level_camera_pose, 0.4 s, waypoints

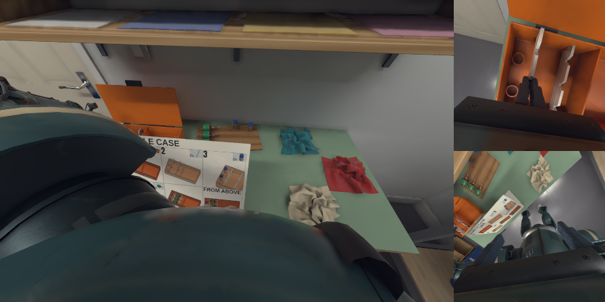R 128 -29 148, 0 100 0, 82 0 -57, 110. L -551 520 523, 4 94 33, 99 -1 -11, 6. Base. Head 35 50. Camera 591, 0 77 64, 100 0 0
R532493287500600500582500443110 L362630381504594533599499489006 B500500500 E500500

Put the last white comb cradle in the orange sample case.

L362632381504594533599499490000 E499500
